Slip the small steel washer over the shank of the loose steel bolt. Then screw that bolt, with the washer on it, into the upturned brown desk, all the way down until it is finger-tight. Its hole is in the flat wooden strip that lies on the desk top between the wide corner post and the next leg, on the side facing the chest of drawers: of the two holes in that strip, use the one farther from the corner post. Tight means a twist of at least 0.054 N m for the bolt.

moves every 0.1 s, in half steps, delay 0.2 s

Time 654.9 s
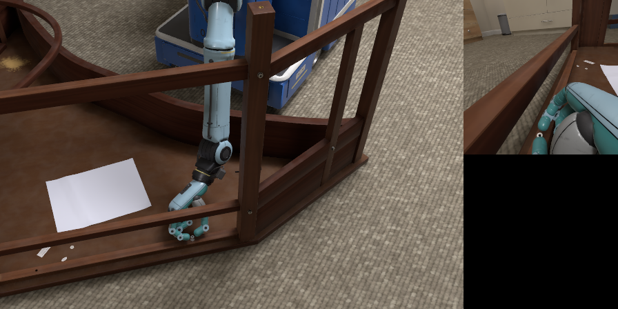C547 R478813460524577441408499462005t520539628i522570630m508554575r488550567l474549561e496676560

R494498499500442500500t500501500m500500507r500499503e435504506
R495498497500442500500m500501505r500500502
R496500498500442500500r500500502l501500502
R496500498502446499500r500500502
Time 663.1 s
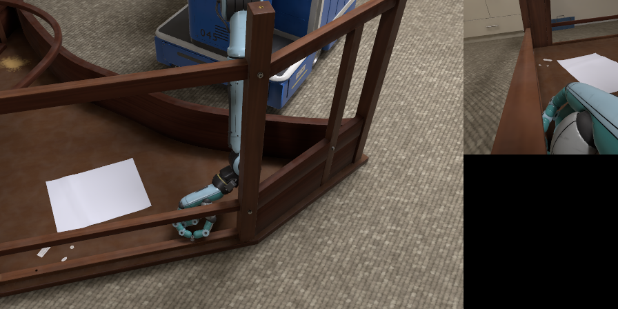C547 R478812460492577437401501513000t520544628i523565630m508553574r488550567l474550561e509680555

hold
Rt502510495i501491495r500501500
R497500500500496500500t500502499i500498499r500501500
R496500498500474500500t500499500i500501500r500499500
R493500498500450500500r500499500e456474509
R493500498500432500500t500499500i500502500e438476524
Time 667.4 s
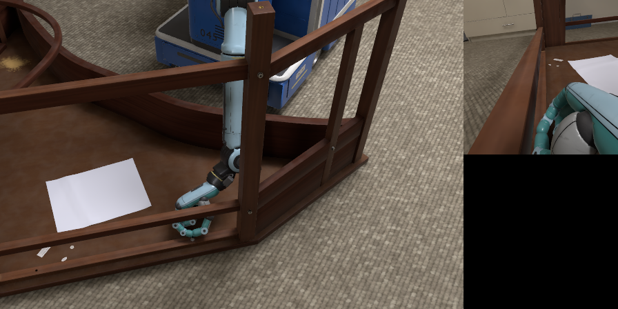C547 R478812461499577436400500501000t520547626i523560628m508553577r488550569l474549563e506677556

Ri500498499
R500500500500500500500t502506499i501497499
Rt502505498m500501499
Ri501497498
Rt502506497i501496498r500501499l500501499
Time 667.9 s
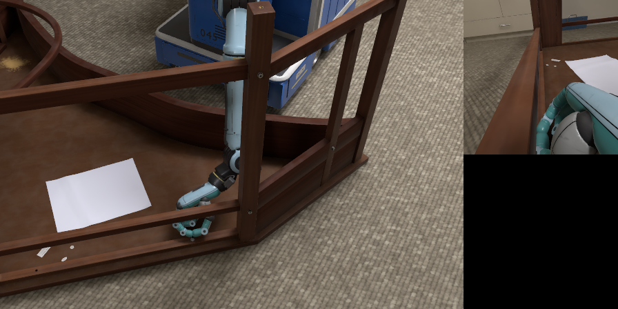C547 R478812461498577436400500503000t520547626i523561628m508552581r488549572l475548565e507678555

Ri501496498m500500499
hold
Rt501501498i499501499m500499502r500499502l501499502
Rt500494500i498509501m499499506r500500504l500500503
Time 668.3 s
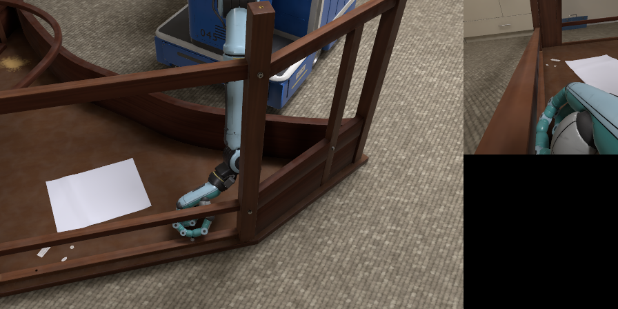C547 R478812461498577436400500503000t520548627i524561628m508553580r488550571l474548564e507678555

R500500500500498500500t500490501i498513502m499500507r500498507l500498506
R497500500500492500500i498510503m500500506
R495500497498472501500m500500503
R493500495498452501500t500499501r500500501
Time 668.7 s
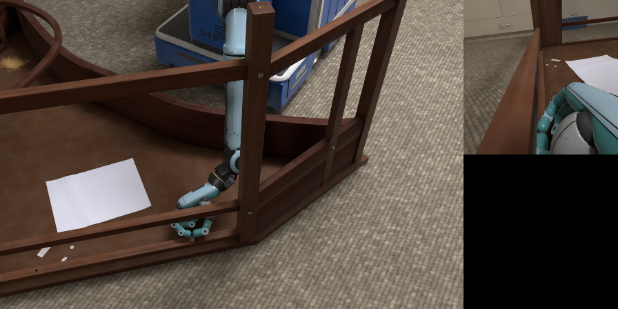C547 R478812460498577436400500503000t520543626i523569629m507552585r488549575l474548568e507678556

R493500495500438500500t500501501e439494536
R495502497502434499500
R496502498502432499500
R496500498502434499500
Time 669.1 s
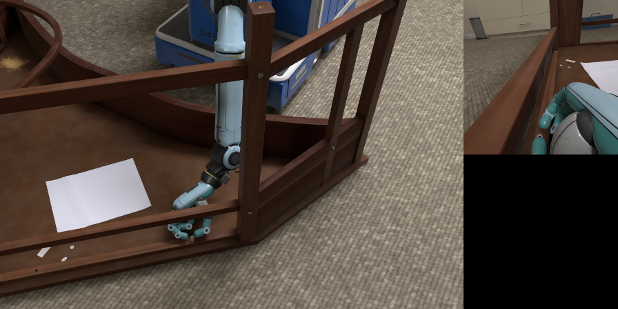C547 R477812460512577437402499481006t520538628i522573630m507552588r488548578l474546570e501676558

R494500499502438499500e437510533
R494500499500442500500e438502506
R494500499500444500500e437494482
R499500498500446500500e438492473
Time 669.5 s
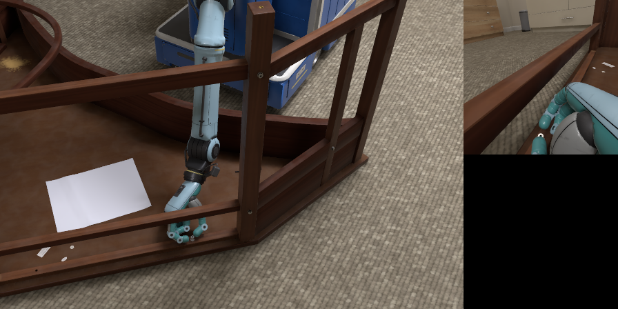C547 R478812459534578447416500446005t520539628i522573630m507552588r488548579l474546570e490678565

R498498497500448497500t500501500e440500479
R499498498500454497500e449506487
R498500501500468497500
hold
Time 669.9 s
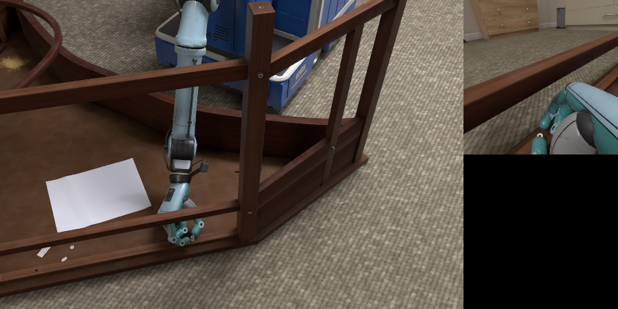C547 R478813459548578460437499423005t520540628i522573630m507552588r488548579l474546570e480678562

hold
hold
hold
hold
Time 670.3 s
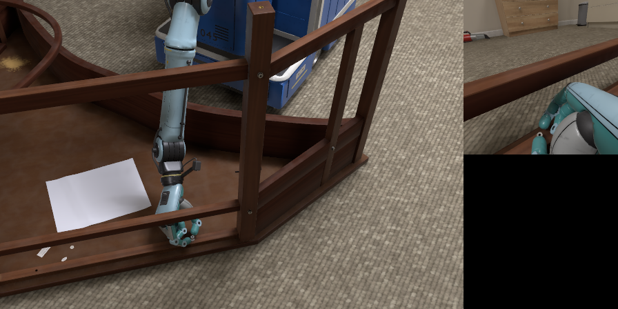C547 R478813460553578467448500415004t520540628i522573630m507552588r488548579l474546570e476678562

R500500500500502500500t500503500i500497500
Rt500504500i500496500
Rt500504500i500496500
R500500500500502500500t500504500i500496500
R500500500500504500500t500498500i500496500
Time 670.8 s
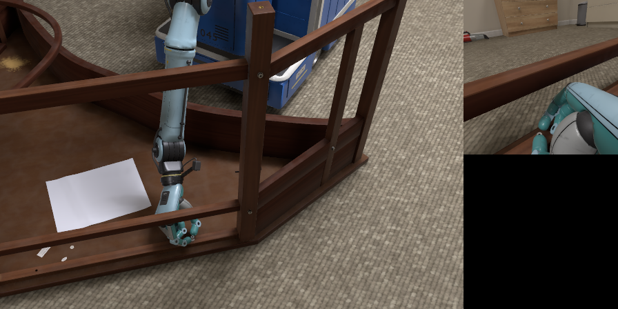C547 R478813460553578467447500415000t520543628i522571630m507552588r488548579l474546570e476679562

R500498500500520500500i501496499
R501498502500538500500i501495499
R504500505500552500500t500502499i500500499
R507502505501556502500t501506498i501498498m500500499r500500498l501501499
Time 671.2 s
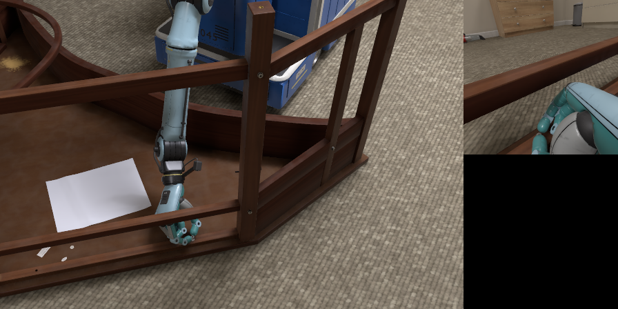C547 R478813460551578464442500418000t520542629i522566630m507551588r488548579l474546570e477678562

R505502506501556502500t500501500i499500500m500500501r500501500l501500501e562490494
R505500503501558502500t500501499i499501500r500500501l500500501e562486478
R505500503500560500500t501505497i500497498m500500499r500500499l500500499
R505502503501564502500t502510495i502493495m500500496r500500496l501500497
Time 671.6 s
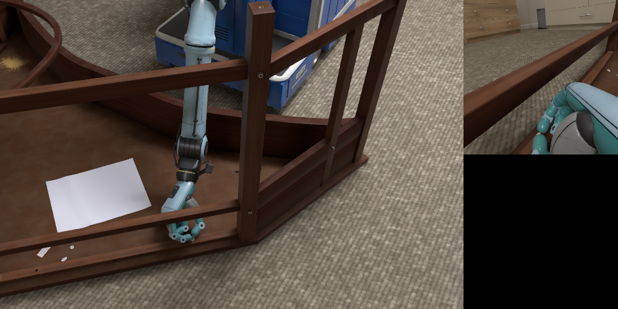C547 R478812460538578449420500440000t520543628i522565630m507551588r488548578l475546571e486677564

R505500503501568502500t502511494i502491495l501501497
R506500501501572502500m500500496r500500496l501501497
R506500501501572502500m500500496r500500497l501500497
R507500499501570502500t502512495m500500496r500500497l500500497
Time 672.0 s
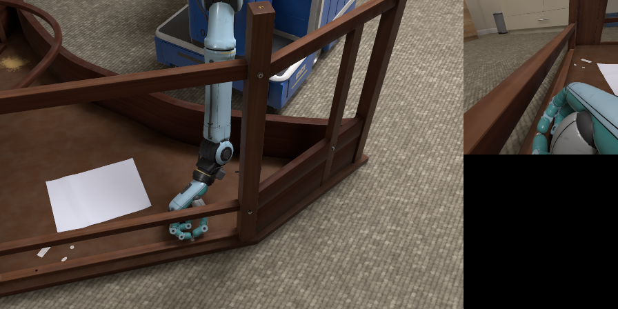C547 R478813460517577439404501473000t520543628i523565629m507551585r488548575l475547568e497675559

R506500501503554500500m500500496r500501497l500500497
R504500499503532500500
Ri501491495m500500496r500501497l500501497
hold
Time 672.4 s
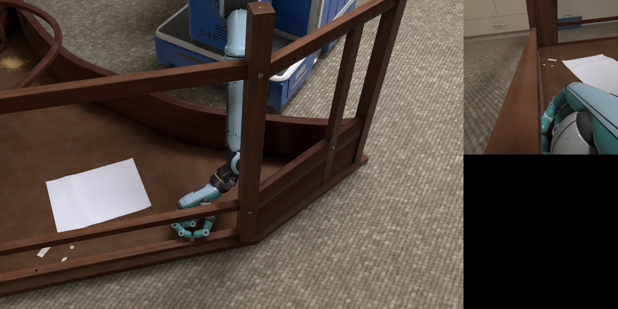C547 R478813460494578437400501510000t520543628i523565629m508552579r489548571l475547564e508679555

R500502500m500501497r499501497
Rl500501499
Rt502508496i501494497r500501499
Rt500502499i500498499m500500501r501500501
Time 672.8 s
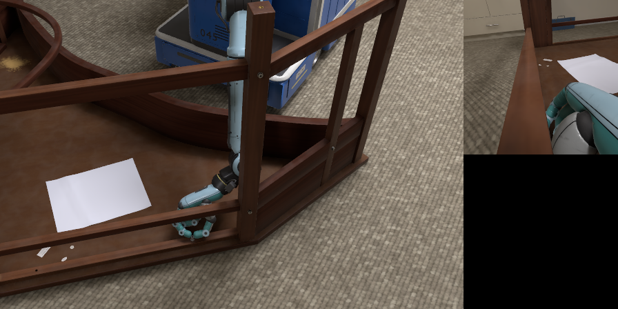C547 R478812460492578438401500513000t520543628i522565629m508552575r488549568l474548561e509680555

R497502500500494500500t500499500i500501500m500499501l500499501
R496500498500472500500r500499501
R493500498500448500500t500498500i500501500e456476512
R493500498500432500500t500498500i500502500
